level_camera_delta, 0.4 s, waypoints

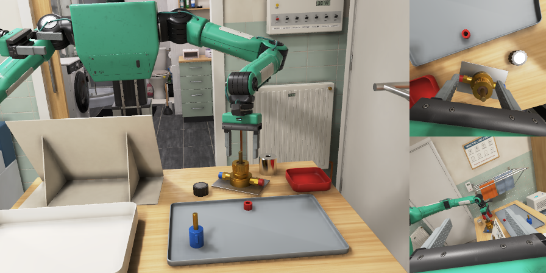R -436 78 1085, 100 7 -5, -6 23 -97, 110. L 94 424 1067, -3 99 -15, -90 4 43, 74. Base. Camera 551, -1 32 95, 100 4 0

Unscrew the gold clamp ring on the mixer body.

R500500500 L499484540516517496500 B500500500
